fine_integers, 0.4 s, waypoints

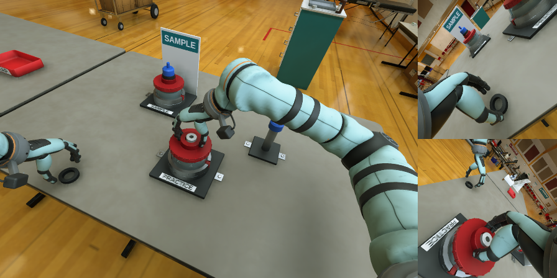R 523 -161 909, 0 -2 -100, 73 68 -1, 43, tips 13 11 104, 18 67 105, 3 67 105. L 586 133 838, 0 0 -100, -75 66 0, 52, tips 13 -7 105, 18 -72 105, 4 -71 105. Base. Head -24 32. Camera 208 -37 1259, 61 -34 -71, -39 -91 10
52294,-16139,90929,12453,28734,-203,4348,1251,1098,10442,1826,6667,10534,316,6746,10542,58619,13255,83784,-12970,28593,48,5195,1269,-699,10457,1760,-7168,10530,378,-7138,10522,0,0,0,-4174,5586

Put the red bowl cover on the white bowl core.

52403,-16080,90828,23428,20939,-179,2919,1362,2575,10252,1734,5758,10429,393,6133,10432,58664,13276,83753,-12970,28589,66,5245,1258,-666,10456,1756,-7190,10530,378,-7159,10525,-11,-13,-4,-4161,5580
